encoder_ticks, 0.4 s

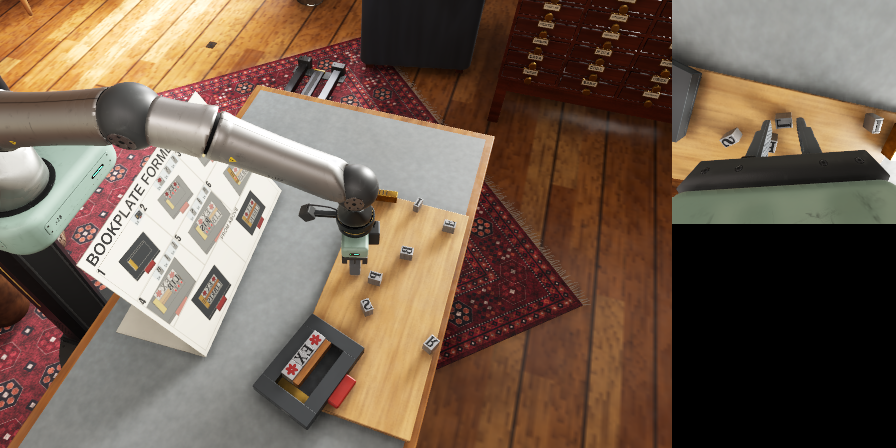R joints -2 69 14 49 -15 63 -2, 737 98 50, 0 0 -100, -28 96 0, 35. Torso joints 594. Base. Camera 903 -435 927, -21 56 -80, 95 32 -3
2021,2836,2207,2607,1882,2765,2021,35,594,0,0,2048

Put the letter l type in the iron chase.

2020,2847,2206,2601,1881,2759,2020,35,594,0,0,2048
